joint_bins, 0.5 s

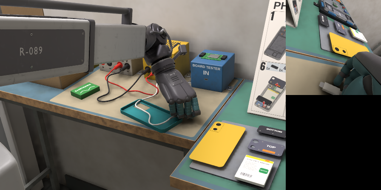R joints -3 73 203 -33 -94 130, 664 -82 -4, 4 -7 -100, -53 -85 4, 6, tips 18 29 104, 18 65 105, 6 36 87, -9 32 78, -18 32 70. Torso joints 715. Base. Camera -91 -433 505, 75 48 -46, 50 -86 -8

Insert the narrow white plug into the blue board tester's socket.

128 128 125 126 132 124 0 128 132 128 129 124 127 128 128 128 128 128 128 128 128 128 128 128 128 128
